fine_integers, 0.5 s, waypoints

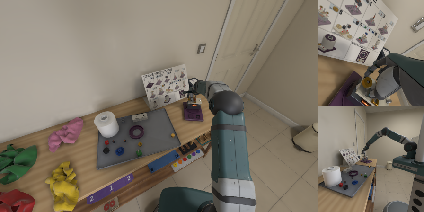R 778 102 129, 2 1 -100, 99 10 2, 11, tips 3 29 124, 27 66 125, 6 44 71. Base. Camera 19 190 780, 69 15 -71, 21 -98 0
77756,10160,12875,21007,23308,334,1127,347,2869,12402,2665,6579,12527,625,4415,7091,0,0,0

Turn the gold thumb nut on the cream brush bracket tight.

77733,10166,12907,21001,23329,353,0,1171,4293,12410,2419,5056,12298,623,4409,7096,0,0,1
